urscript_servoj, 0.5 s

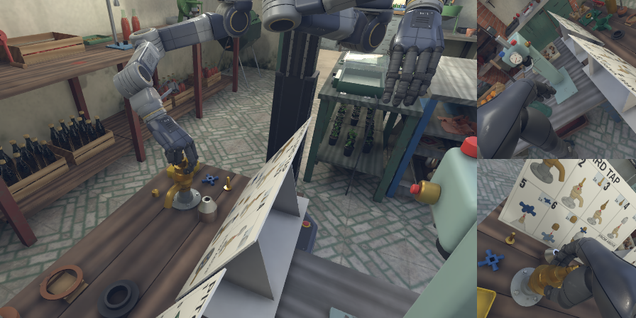R joints 41 76 -89 70 108 -65 -61, 543 -139 125, 0 0 -100, 14 99 0, 32, tips 15 23 124, 23 71 125, 6 70 125, -10 43 56, -22 42 51. L joints -37 105 60 114 -79 -103 -75, 422 292 375, 0 0 -100, -100 0 0, 96, tips 15 12 123, 21 -106 124, 4 -106 125, -13 -107 122, -28 -104 102. Torso joints 615. Base. Camera 1022 224 546, -76 -32 -56, -41 91 4
servoj([0.7132, 1.3223, -1.5577, 1.2138, 1.8911, -1.1341, -1.0697]) # right
rq_move(171) # right
set_thumb([0.015, 0.023, 0.124]) # right
set_index([0.023, 0.071, 0.125]) # right
set_middle([0.006, 0.070, 0.125]) # right
set_ring([-0.010, 0.043, 0.056]) # right
set_little([-0.022, 0.042, 0.051]) # right
servoj([-0.6371, 1.8239, 1.0529, 1.9979, -1.3742, -1.8023, -1.3155]) # left
rq_move(0) # left
set_thumb([0.015, 0.012, 0.123]) # left
set_index([0.021, -0.106, 0.124]) # left
set_middle([0.004, -0.106, 0.125]) # left
set_ring([-0.013, -0.107, 0.122]) # left
set_little([-0.028, -0.104, 0.102]) # left
set_torso([0.615])
set_base([0.000, 0.000, 0.0000])

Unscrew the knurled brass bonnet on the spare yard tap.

servoj([0.4153, 1.3548, -1.4814, 0.7668, 1.9860, -1.6292, -1.8197]) # right
rq_move(211) # right
set_thumb([0.017, 0.051, 0.115]) # right
set_index([0.022, 0.057, 0.121]) # right
set_middle([0.006, 0.057, 0.120]) # right
set_ring([-0.010, 0.044, 0.056]) # right
set_little([-0.021, 0.042, 0.051]) # right
servoj([-0.6389, 1.8227, 1.0526, 2.0042, -1.3738, -1.8028, -1.3196]) # left
set_torso([0.617])
set_base([0.000, 0.000, -0.0003])
